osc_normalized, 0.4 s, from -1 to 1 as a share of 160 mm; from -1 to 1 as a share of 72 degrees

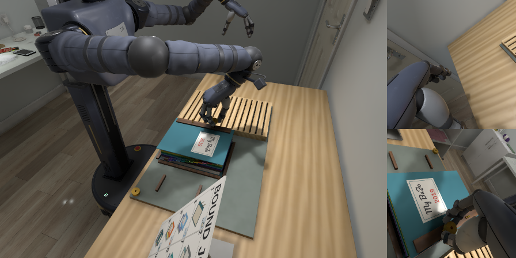R 526 -148 112, -2 -1 -100, -82 -58 2, 14, tips 15 31 124, 24 58 125, 5 63 125, -10 43 56, -22 42 51. L 514 325 249, 0 0 -100, -100 0 0, 96, tips 15 12 123, 21 -106 124, 4 -106 125, -12 -107 122, -28 -104 102. Base. Camera 634 -723 578, -23 72 -65, 96 29 -2

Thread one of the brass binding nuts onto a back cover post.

[0.000, 0.002, -0.065, 0.000, 0.000, 0.000, 1.00, -0.003, -0.014, 0.007, 0.002, 0.006, 0.005, 0.006, 0.006, 0.006, 0.000, 0.000, 0.000, 0.000, 0.000, 0.000, 0.000, 0.000, 0.000, 0.000, 0.000, 0.000, -1.00, 0.000, 0.000, 0.000, 0.000, 0.000, 0.000, 0.000, 0.000, 0.000, 0.000, 0.000, 0.000, 0.000, 0.000, 0.000, 0.000, 0.000, 0.000]
